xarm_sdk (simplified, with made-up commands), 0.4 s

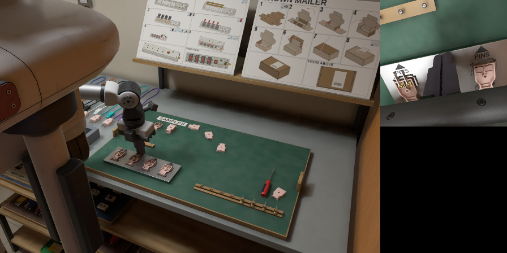R 595 50 849, 12 -1 -99, 0 -100 1, 0. Base. Camera -130 -481 1505, 76 37 -54, 43 -90 0
arm.set_servo_cartesian([594.9, 50.5, 848.8, 179.6, -6.8, -0.1])
arm.set_gripper_position(3)
base.move(0.0, 0.0, 0.0)

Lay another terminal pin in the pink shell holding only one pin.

arm.set_servo_cartesian([594.7, 49.9, 849.3, 179.6, -6.7, -0.1])
arm.set_gripper_position(119)
base.move(-0.2, 0.1, 0.0)
